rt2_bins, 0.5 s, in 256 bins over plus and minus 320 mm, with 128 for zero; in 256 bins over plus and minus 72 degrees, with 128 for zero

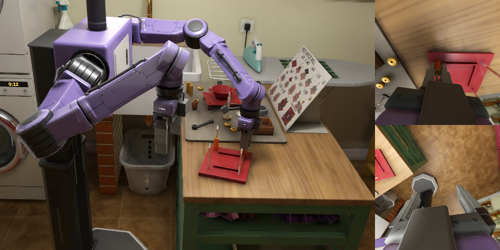R 351 -414 309, 0 0 -100, -21 -98 0, 94. L 579 8 64, 1 0 -100, -32 -95 0, 17. Base. Camera 474 -1323 851, -7 88 -48, 99 11 4

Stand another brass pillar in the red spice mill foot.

0 128 128 128 128 128 128 0 128 128 128 128 128 128 167 128 128 128
